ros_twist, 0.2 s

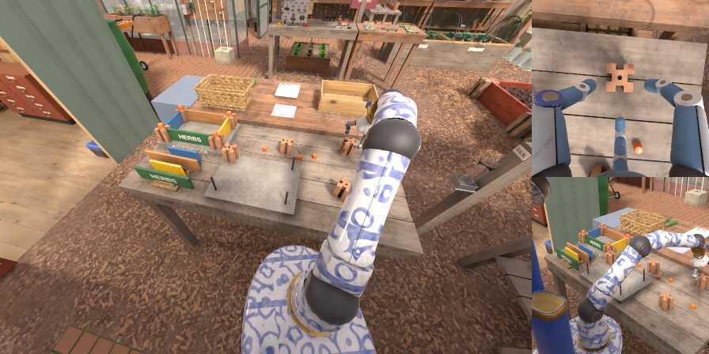R 653 -322 129, 42 -9 -90, -63 -75 -21, 77, tips 0 -47 146, 40 23 147, -41 23 147. Base. Camera 16 144 642, 64 -4 -77, -7 -100 0

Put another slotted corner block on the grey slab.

twist: {linear: {x: 0.020, y: -0.005, z: -0.016}, angular: {x: 0.00, y: 0.00, z: -0.02}}
gripper: {position: 0.078}
thumb: {thumb_x: 0.000, thumb_y: 0.000, thumb_z: 0.000}
index: {index_x: 0.000, index_y: 0.000, index_z: 0.000}
middle: {middle_x: 0.000, middle_y: 0.000, middle_z: 0.000}
cmd_vel: {linear: {x: 0.000, y: 0.002}, angular: {z: 0.00}}
